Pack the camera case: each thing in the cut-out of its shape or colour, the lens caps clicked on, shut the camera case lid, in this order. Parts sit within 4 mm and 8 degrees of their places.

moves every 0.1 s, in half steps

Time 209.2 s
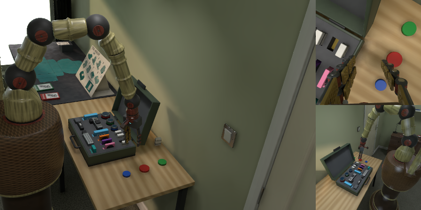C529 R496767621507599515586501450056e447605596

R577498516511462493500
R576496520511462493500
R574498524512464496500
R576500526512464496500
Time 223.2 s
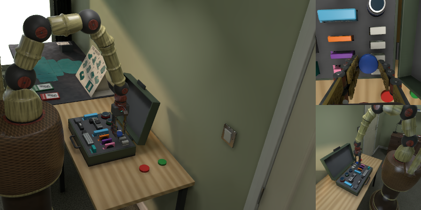C529 R474767646500600499588500547043e434605616

R462488610
R462492610
R466502605
R468514593
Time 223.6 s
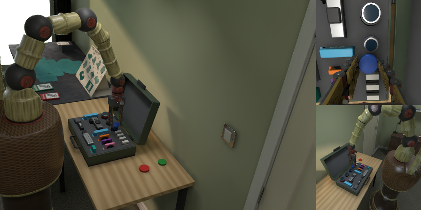C529 R467767665500600499588500547043e428607629

R480524565
R488530534
R496522507
hold
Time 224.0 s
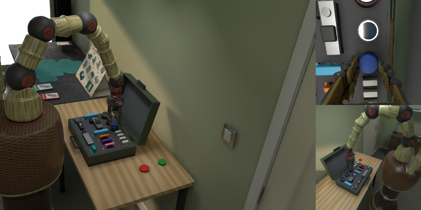C529 R464772675500600500588500547043e427612635

hold
hold
hold
hold
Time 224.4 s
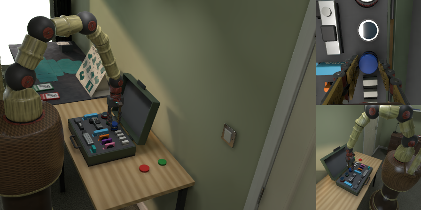C529 R464772674500600500588500547043e427612635

R501498498
hold
R501498496
hold
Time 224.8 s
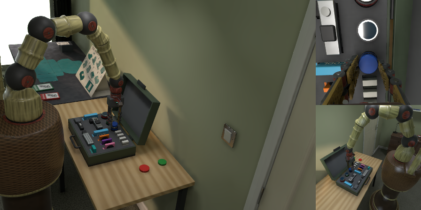C529 R465773674500600500588500547043e427612635

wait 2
R501500498500502500490
R501506496
R501508496
R499508496500500500500
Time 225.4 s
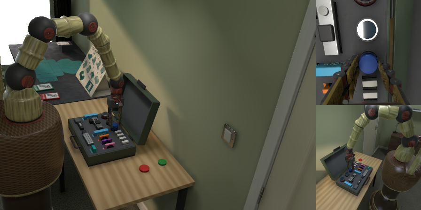C529 R465774674500600500589501546042e428614635

R499508497
R499510497
R501510498
R499514497
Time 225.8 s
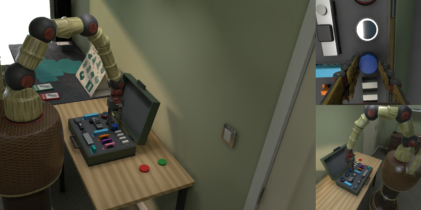C529 R465775674500600499589501546042e428615636

R499518497
R499520497
hold
R499512496
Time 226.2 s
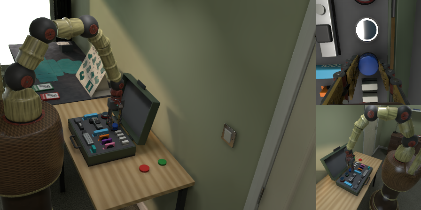C529 R465777674499600499589502546042e429617637

hold
hold
R499506496
R499500496500500500510
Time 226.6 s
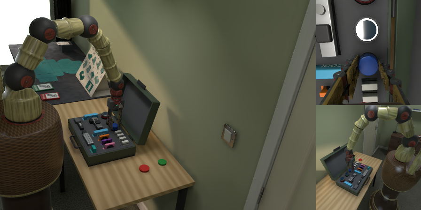C529 R465777674499600499589501546042e429617636

R499496496
R499494496
R498494495
hold
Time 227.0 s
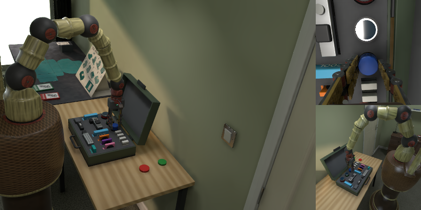C529 R465777674499600499589501546047e429616636

hold
hold
hold
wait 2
R499486497
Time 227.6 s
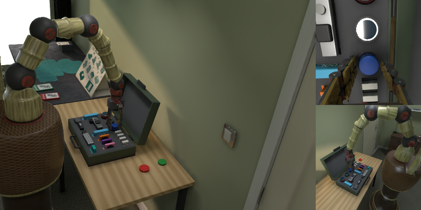C529 R465776674499600499589501546052e429616636

R499478497
R498472499
R497476497
R499484497
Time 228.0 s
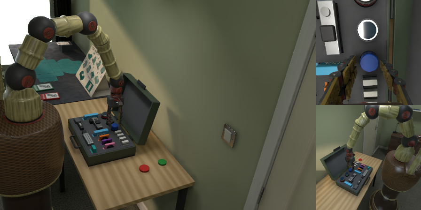C529 R464772674499600499589501546052e427612635

hold
hold
R501496498500500500460
R499496497501500498460
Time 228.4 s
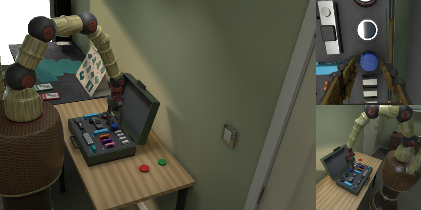C529 R465772674499600499589501546052e427612635

R499496497501500498460
hold
hold
R499498497500500500460
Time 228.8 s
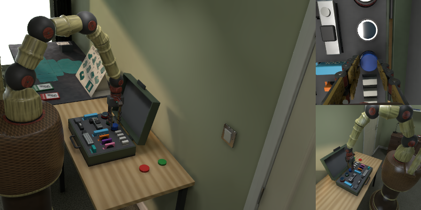C529 R465772674500600499589500546035e427612635

R499498497500500500461
hold
hold
hold
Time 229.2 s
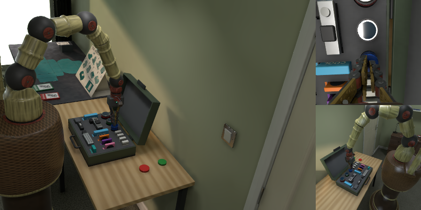C529 R465772674500600499589500546000e427612635

hold
hold
hold
hold
R501502496
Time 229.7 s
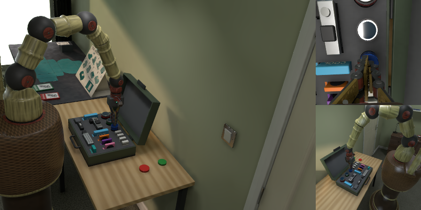C529 R465772674500600499589500546000e427612635

R501506496
R499510497
R499510497
R499510497
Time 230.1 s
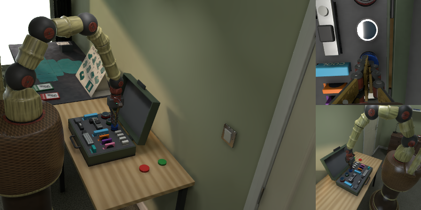C529 R465774674500600499589500546000e428614636

R499512496
R499518496
R501524496
R501528496
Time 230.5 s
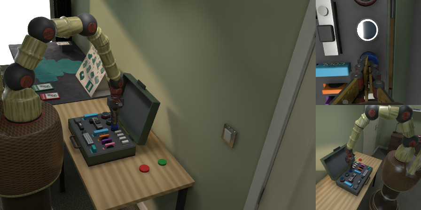C529 R465774674500600499589501546000e428615636

R501532496
hold
hold
R499520496
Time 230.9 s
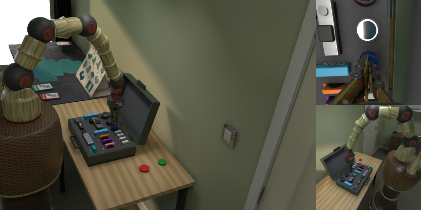C529 R465774674500600499589501546000e429615636

R499508496
R499500496
R499494496
hold
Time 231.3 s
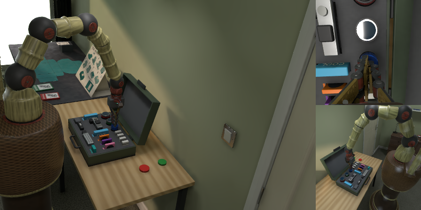C529 R465774675500600499589501546000e428614636

hold
hold
hold
hold
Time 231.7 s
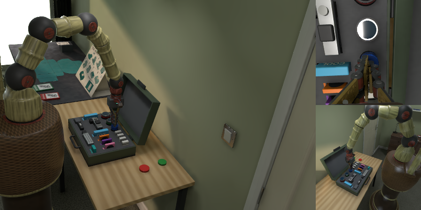C529 R465774674500600499589500546000e428613635

hold
R503486491502500501540
R507476479502500501540
R519478450500500500540
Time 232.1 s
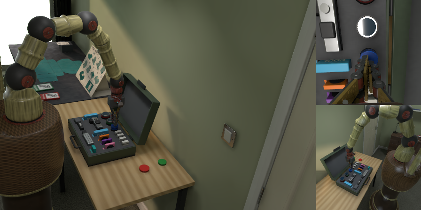C529 R466771672500600500589500547000e428611634

R532490420500500500540
R541498400500500500540
R543500392500500500540
R543500388500500500540
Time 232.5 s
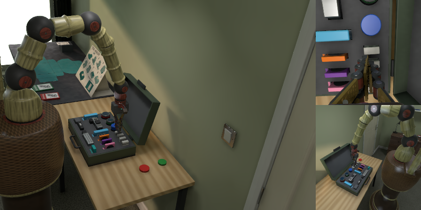C529 R474771652499600500589500547000e434609624

R543500388498500499540
R548500392498500499540
R558504399498500499540
R577510417498500499540
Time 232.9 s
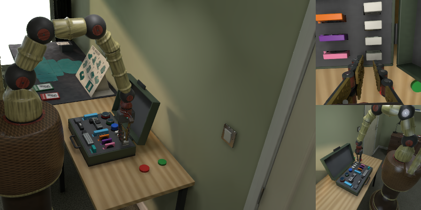C529 R485772631499600500589500546025e441608611

R594516435498500499540
R604522455498500499540
R611526473
R612528488
